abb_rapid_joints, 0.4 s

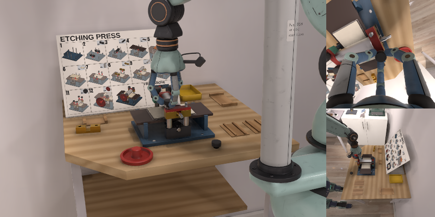R joints -36 24 112 -5 41 -85, 361 267 129, 0 -1 -100, -57 82 -1, 22, tips 0 -19 146, 17 9 146, -16 9 145. Torso joints 308. Base. Camera -558 561 482, 89 -27 -36, -30 -95 -2
MoveAbsJ [-36.3,23.5,111.8,-5.3,40.8,-84.7], vmax, fine, tool0;
g_MoveTo 21.9;
Set_thumb [0.0,-19.0,145.9];
Set_index [17.0,8.9,146.1];
Set_middle [-16.2,9.2,145.0];
Set_torso [307.6];
Set_base [0.0,0.0,0.0];

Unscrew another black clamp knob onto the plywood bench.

MoveAbsJ [-36.4,23.2,111.6,-5.4,41.3,-139.6], vmax, fine, tool0;
g_MoveTo 6.9;
Set_thumb [0.0,-9.9,142.0];
Set_index [4.1,1.4,140.0];
Set_middle [-5.1,5.1,141.0];
Set_base [0.1,0.0,0.0];
